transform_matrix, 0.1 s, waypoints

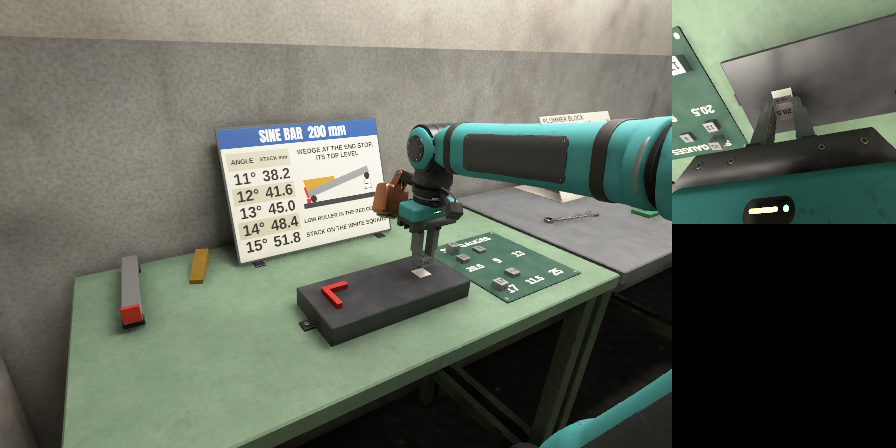R 360 -120 73, 0 0 -100, 28 96 0, 23. Camera -5 513 447, 64 -66 -39, -71 -70 2
matrix: -0.960 0.282 -0.001 0.360 0.282 0.960 0.001 -0.120 0.001 0.000 -1.000 0.073; gripper: 0.023

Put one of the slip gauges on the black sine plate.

matrix: -0.960 0.282 -0.001 0.360 0.282 0.960 0.000 -0.121 0.001 0.000 -1.000 0.059; gripper: 0.001
